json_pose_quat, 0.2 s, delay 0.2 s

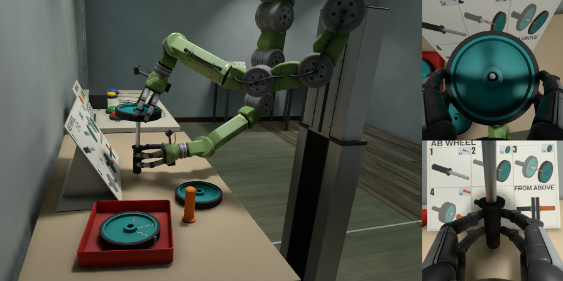R 612 -126 83, 99 -3 -12, -3 -100 0, 23, tips 18 -20 146, 18 19 146, -18 20 146, -18 -20 146. L 600 -123 257, 42 -9 -90, -17 -99 2, 126, tips 19 85 140, 18 -85 140, -18 -80 141, -18 80 142. Base. Camera 737 1020 536, -32 -90 -31, -95 31 7
{"right": {"position": [0.612, -0.126, 0.083], "rotation": [0.011, 0.748, -0.012, 0.663], "gripper": 0.023, "thumb": [0.018, -0.020, 0.146], "index": [0.018, 0.019, 0.146], "middle": [-0.018, 0.020, 0.146], "ring": [-0.018, -0.020, 0.146]}, "left": {"position": [0.600, -0.123, 0.257], "rotation": [0.027, 0.972, -0.079, 0.218], "gripper": 0.126, "thumb": [0.019, 0.085, 0.140], "index": [0.018, -0.085, 0.140], "middle": [-0.018, -0.080, 0.141], "ring": [-0.018, 0.080, 0.142]}, "base": [0.000, 0.000, 0.000]}

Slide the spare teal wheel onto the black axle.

{"right": {"position": [0.612, -0.126, 0.084], "gripper": 0.008, "thumb": [0.018, 0.012, 0.129], "index": [0.019, -0.024, 0.118], "middle": [-0.017, -0.023, 0.120], "ring": [-0.017, 0.024, 0.118]}, "left": {"position": [0.600, -0.123, 0.208], "thumb": [0.016, 0.052, 0.149], "index": [0.020, -0.024, 0.149], "middle": [-0.016, -0.026, 0.149], "ring": [-0.016, 0.024, 0.149]}}
